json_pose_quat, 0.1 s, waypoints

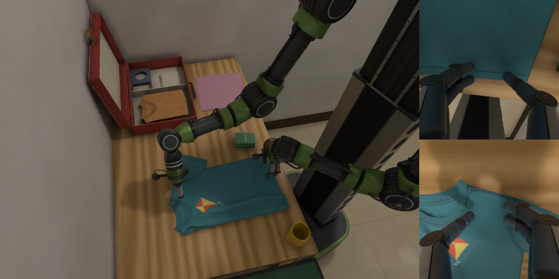R 594 -206 34, 0 0 -100, -25 -97 0, 44, tips 0 -31 146, 12 30 147, -12 30 147. L 234 -111 35, -1 0 -100, -25 -97 0, 43, tips 0 31 146, 12 -29 147, -12 -30 147. Base. Camera 756 299 1050, -30 -51 -80, -87 50 1
{"right": {"position": [0.594, -0.206, 0.034], "rotation": [0.001, 0.992, -0.125, -0.002], "gripper": 0.044, "thumb": [0.000, -0.031, 0.146], "index": [0.012, 0.030, 0.147], "middle": [-0.012, 0.030, 0.147]}, "left": {"position": [0.234, -0.111, 0.035], "rotation": [0.002, -0.992, 0.125, 0.004], "gripper": 0.043, "thumb": [0.000, 0.031, 0.146], "index": [0.012, -0.029, 0.147], "middle": [-0.012, -0.030, 0.147]}, "base": [0.000, 0.000, 0.000]}

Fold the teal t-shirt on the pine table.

{"right": {"position": [0.595, -0.205, 0.017], "rotation": [0.001, 0.992, -0.125, -0.001], "index": [0.012, 0.029, 0.147], "middle": [-0.012, 0.029, 0.147]}, "left": {"position": [0.235, -0.111, 0.016], "rotation": [0.000, -0.992, 0.125, 0.002], "middle": [-0.012, -0.029, 0.147]}, "base": [0.000, 0.000, 0.001]}
